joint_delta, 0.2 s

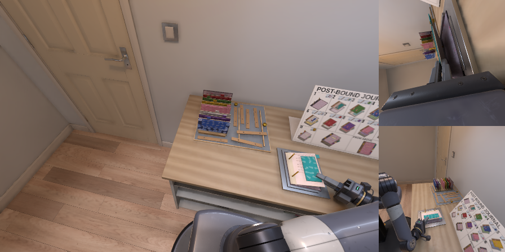R joints 66 77 62 58 99 -65, 409 -322 51, 57 79 -22, 1 -27 -96, 5. Torso joints 511. Base. Camera 15 169 732, 62 14 -77, 22 -97 0

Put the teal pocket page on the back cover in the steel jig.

R501501500499500499523 B500500500
